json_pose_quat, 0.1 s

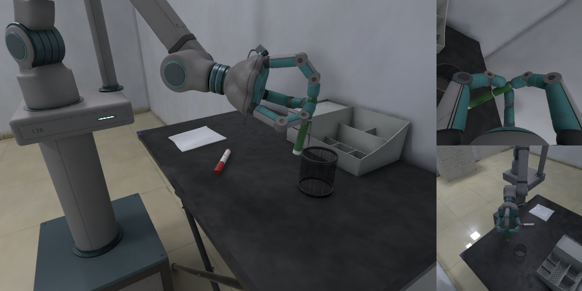R 677 463 983, 76 63 -17, 63 -63 45, 15, tips 0 -19 160, 13 7 158, -16 9 160. Camera 1011 77 1129, -80 42 -43, 48 88 -4
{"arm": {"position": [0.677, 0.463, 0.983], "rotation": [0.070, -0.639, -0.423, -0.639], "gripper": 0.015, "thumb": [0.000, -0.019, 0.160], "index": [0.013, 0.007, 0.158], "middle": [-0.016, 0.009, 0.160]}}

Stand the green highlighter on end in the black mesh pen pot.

{"arm": {"position": [0.660, 0.494, 0.982], "rotation": [0.081, -0.584, -0.423, -0.688], "gripper": 0.000, "thumb": [0.000, -0.014, 0.158], "index": [0.011, 0.005, 0.156], "middle": [-0.012, 0.004, 0.157]}}
